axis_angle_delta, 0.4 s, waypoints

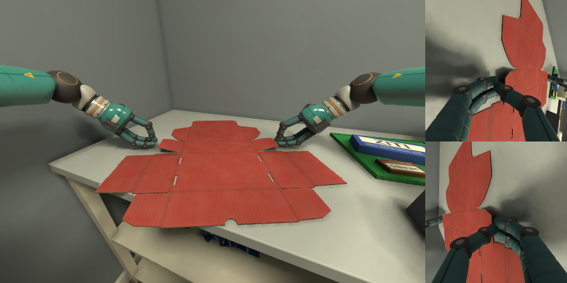R 624 -225 847, 25 64 -72, 2 -75 -66, 0, tips 0 -5 144, 12 4 146, -12 5 146. L 614 200 851, 27 -64 -72, 3 -74 67, 0, tips 0 4 145, 12 -5 146, -12 -5 146. Base. Head 0 28. Camera 199 0 1064, 88 0 -47, 0 -100 0

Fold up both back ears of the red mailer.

right position: 0.0 1.9 0.1; thumb: 0.0 0.3 -0.1; index: 0.0 -0.3 -0.1; middle: 0.0 -0.4 -0.1
left position: 0.1 -0.8 0.1; thumb: 0.0 -0.4 -0.2; index: 0.0 0.4 -0.2; middle: 0.0 0.4 -0.2
base: 0.0 0.0 0.0
